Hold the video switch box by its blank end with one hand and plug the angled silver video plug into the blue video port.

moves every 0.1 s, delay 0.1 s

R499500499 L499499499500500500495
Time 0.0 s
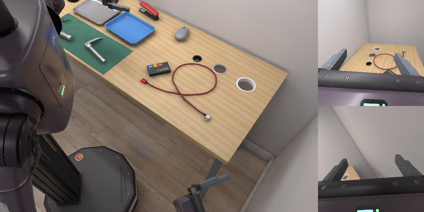C555 R549637283592507538533538413110e422669271 L481645492593507465464517408110e387579479

L500502498500499500500
L502506496499497500486
L506512492497495500500
L510519489496492501480
L514526485495488502500
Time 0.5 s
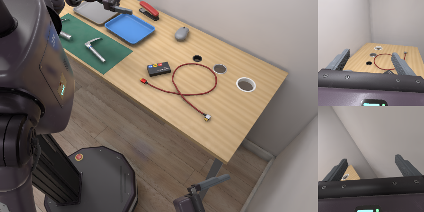C555 R549637283592507538533538413110e422669271 L484651489596506472472513405090e389581481

L516532482494486502500
L517534480494486503500
R499499499 L518533479494487505500
L518532478495488506500
L518530476495488508500
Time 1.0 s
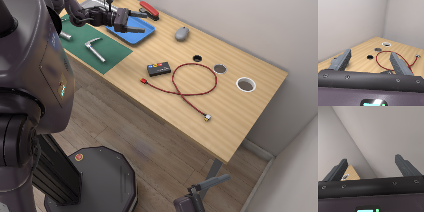C555 R549637283592507538533538413110e422669271 L494670478599512497496501400090e399592487

L517527475496489510500
L515525475497491511500
L512523477497492512500
L509521478497492514500
L506520479498493514500
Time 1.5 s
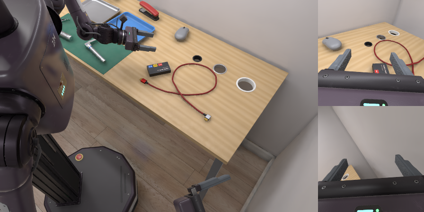C555 R549637283592507538533538413110e422669271 L502684465593534513515496401090e407601490

L503519480499494514500
L501517481499494514500
L499515484499495513500
L498511488499497509500
L498506492500498506500
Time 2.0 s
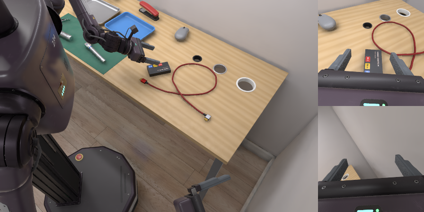C555 R549637283592507538533538413110e422669271 L503693456581555521525500403090e413605490

L498502496500499503500
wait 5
L499500499
hold
hold
L500501500500500500493
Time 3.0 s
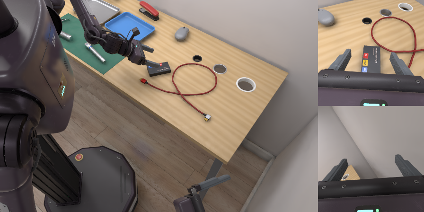C555 R549637283592507538533538413110e422669271 L502694455579557521526500403090e413606490

L506509500
L512518500500499500486
L511524499
L507526499
L503522500
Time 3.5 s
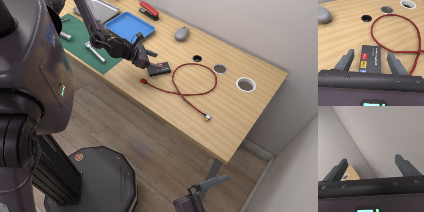C555 R549637283592507538533538413110e422669271 L507703455579557522527500404076e422614490

L499516499
L498510499
L499505500
L499502500e505499500
hold
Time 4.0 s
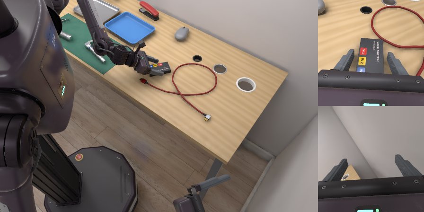C555 R548637283592507538533538413110e422669271 L507710455579557522527500404076e425617489

L500499500500500500500
hold
hold
L499499499500500500471
hold
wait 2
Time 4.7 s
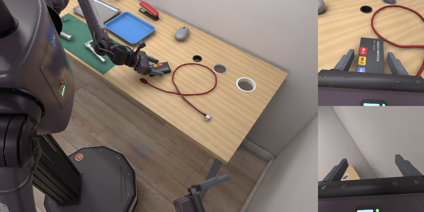C555 R549637283592507538533538413110e422669271 L507710455579557522527500404076e426617489

hold
hold
hold
hold
R499501504500498500500 L500494497500502500500
R499504510499496500500 L502489492500504500500
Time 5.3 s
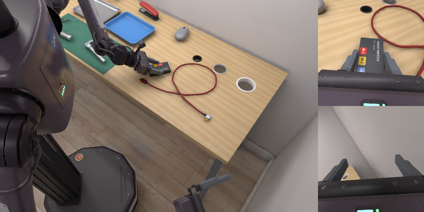C555 R549637284592507539534538414110e422669271 L508709455579558521525500403058e425616489

R498508519498492500500 L505485485500507500500
R498512528498488501496 L508484478500511500500
R499515535498486501500 L510489473500515500500
R498516539498484500495 L511496470500517500500
R498518541498483500500e516499496 L511499469500517499500
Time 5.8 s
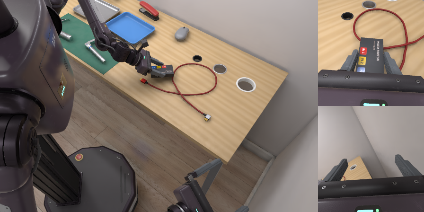C555 R548644301580510559552535422110e425668268 L512704442581558503503500400058e423613490

R498518542498483500500e519499497 L510499468500517500500
R498519543498483499500e520499497 L510499468500517500500
R498520543499483499496e522499499 L511498468499517500500
R497520544499483498500e524499501 L510498468499517500500
R498520544499483497500e526499503 L510499469500517500500
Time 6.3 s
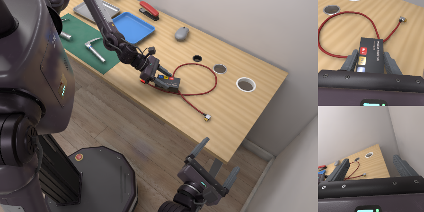C555 R548656325557510581576531442101e436668267 L519704424578558476470500405058e429615489

R498521544500484496500 L510499469500517500500
R498521543500484496496 L510498468500517500500
R497521541499484495500 L510499468500517500500
R496521539498484494500 L510499467500517500500
R495520536497485493500 L510498468500517499500
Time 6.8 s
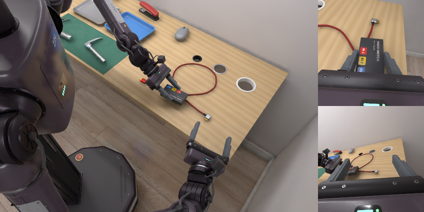C555 R548668349530508595592523469097e453666270 L525704407566558452441500419058e439618486

R495519533496485493496e534491512 L509500470500517500500e527503491
R494517529495485493500e535488511 L508502475500514500500e526503490
R494516526494486493500e535482504 L506505481500511500500
R494514521493488494500e532480501 L502509487500507500500
R494511516494490495500e527481502 L500511493500503499500
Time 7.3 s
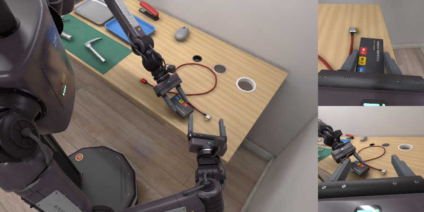C555 R546678365505515599599508494093e471658274 L529707394552558437423500436058e450620481

R495507510496493497500e520485502 L500509497500501499500
R496504506497496498500e514490502 L499506498500501500520
R498502502498498499500 L499503499
R499500500 L499500499
hold
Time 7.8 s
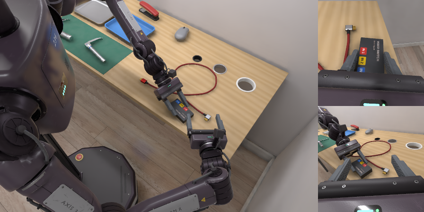C555 R545681369498520598600505501093e476654274 L529710393551558436422500437060e452622480

hold
hold
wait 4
R497498500
hold
hold
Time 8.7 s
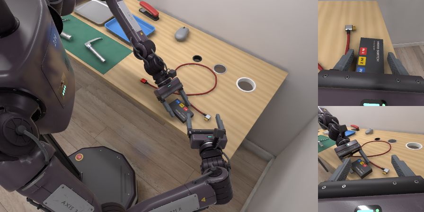C555 R544680369498520598600505501093e476654274 L529710393551558437422500437078e452622480

hold
L499494500
L500488499500500500493
L506485498500499500500
L515485498500497500471
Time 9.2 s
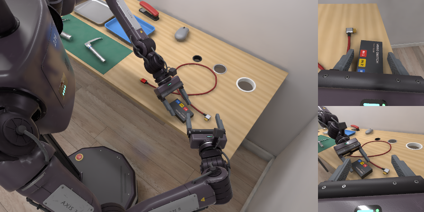C555 R544680369498520598600505501093e476654274 L530706393552558437423500436078e452621481

L527489496500494500500
L537496494500492500460
L541499493500491500470
L538501494500492500478
L527505496500494499500
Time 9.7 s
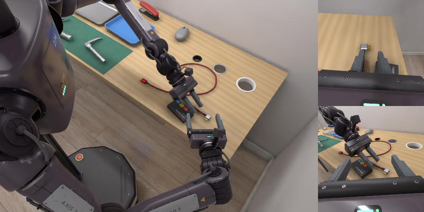C555 R544680369498520598600505501093e476654274 L550704390560558444432500427023e461624474

R498499499 L516509498500496499500
L506509500
L501508500
L498509500
L498510500
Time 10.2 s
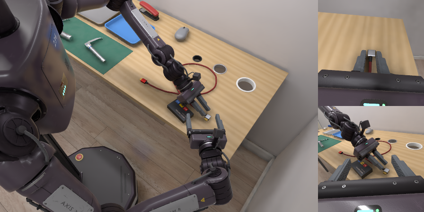C555 R544680368498520598600505501093e476654273 L555709390562557446435500424023e464627470

L499508500
L499504499
L499501500
hold
hold
hold
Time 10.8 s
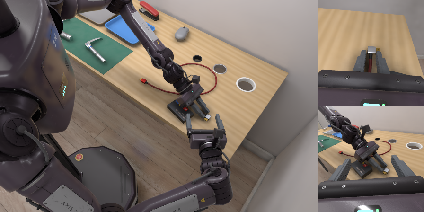C555 R544680368498520598600505501093e476654273 L555712390562557446435500424023e465629469

hold
L499494500500500500506
L499489499
L501485499500499500500e503491502
L501484498
L503491497501499500496
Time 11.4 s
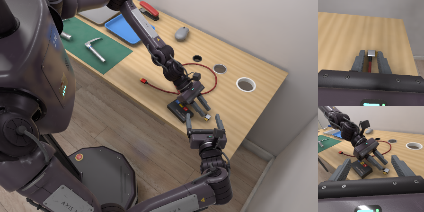C555 R544680369498520598600505501093e476654273 L555706389563557447435500424029e465625471

L502502497501499500494
L501506498
L500506499
L499507500
L498510500
